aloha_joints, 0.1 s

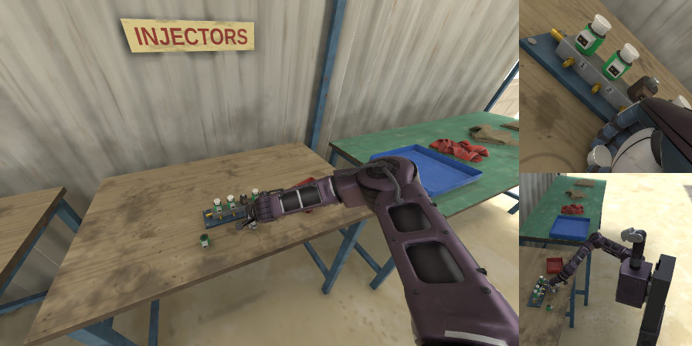R joints 97 24 -125 97 47 -44 85, 553 -30 863, 0 0 -100, 96 26 0, 12, tips 13 26 104, 21 50 106, 4 50 105, -9 36 47, -18 35 43. Torso joints 652. Base. Camera 138 -11 1389, 80 -9 -59, -11 -99 0
[1.685, 0.417, -2.178, 1.697, 0.823, -0.771, 1.486, 0.15, 0.013, 0.026, 0.104, 0.021, 0.050, 0.106, 0.004, 0.050, 0.105, -0.009, 0.036, 0.047, -0.018, 0.035, 0.043, 0.652, 0.000, 0.000, 0.000]

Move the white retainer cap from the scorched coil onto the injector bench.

[1.684, 0.416, -2.178, 1.695, 0.825, -0.771, 1.484, 0.17, 0.013, 0.024, 0.104, 0.021, 0.052, 0.106, 0.004, 0.052, 0.105, -0.009, 0.035, 0.047, -0.018, 0.035, 0.043, 0.652, 0.000, 0.000, 0.000]
